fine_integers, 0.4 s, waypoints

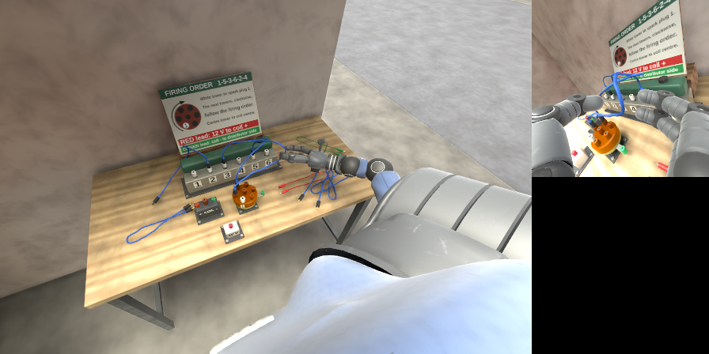R 610 -537 232, 87 48 -10, 37 -76 -53, 49, tips 0 -37 160, 15 35 161, -15 35 162. Base. Head -38 50. Camera 113 -57 900, 51 -40 -77, -62 -78 0
61032,-53721,23196,-19231,545,-15029,4927,0,-3681,16030,1517,3487,16149,-1517,3504,16157,0,0,0,-6688,8689

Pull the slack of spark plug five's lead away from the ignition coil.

61193,-53610,23268,-19250,531,-14998,4881,0,-3494,15921,1517,3330,16049,-1517,3326,16071,-2,-2,2,-6686,8690
